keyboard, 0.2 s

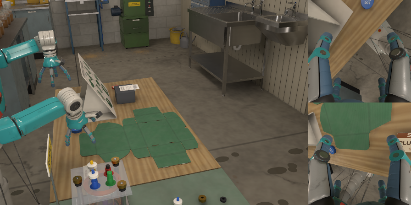R -320 630 1081, -4 88 48, -63 35 -70, 126, tips 0 -73 123, 72 0 123, 0 72 123, -72 0 123. L -521 542 1455, 0 100 0, 17 0 -99, 126, tips 0 73 123, 73 0 123, 0 -73 123, -73 0 123. Base. Camera 777, -1 43 90, 100 3 0

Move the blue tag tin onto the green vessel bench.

R> d7 f7 s28 k9 q2 l2
